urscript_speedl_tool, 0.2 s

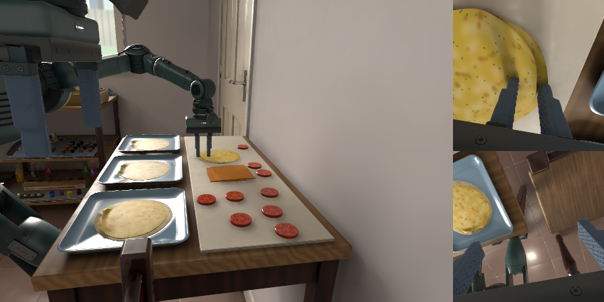R -177 77 302, -1 100 0, 5 0 -100, 110. L -67 288 855, 1 100 0, -98 1 -19, 24. Base. Camera 310, 1 31 95, 100 -3 0

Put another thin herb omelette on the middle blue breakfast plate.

speedl(in_tool([0.000, 0.000, 0.000, 0.00, 0.00, 0.00]), a=5) # right
rq_move(0) # right
speedl(in_tool([0.003, -0.007, 0.003, 0.00, 0.00, 0.00]), a=5) # left
rq_move(200) # left
set_base([0.000, 0.000, 0.00])
